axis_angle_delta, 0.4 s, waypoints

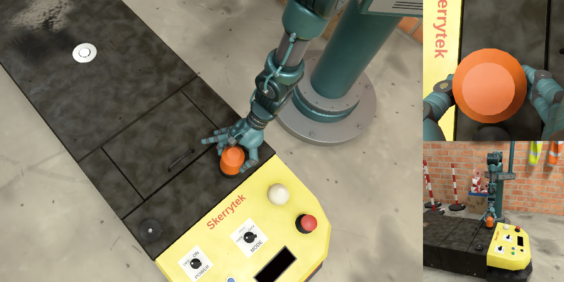R 416 463 382, 35 41 -84, 76 -65 0, 62, tips 0 -45 144, 35 93 137, 12 35 146, -12 36 146, -35 96 134. Camera 482 829 1350, 0 -40 -92, -100 -6 3

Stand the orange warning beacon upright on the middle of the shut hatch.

position: 4.7 -1.6 5.9; rotation: 0.02 -0.04 -1.00 3.4; gripper: 4.8; thumb: 0.0 1.8 -0.2; index: 0.0 -0.5 0.4; middle: 0.0 -1.3 -0.2; ring: 0.0 -1.4 -0.2; little: 0.0 -1.1 0.7
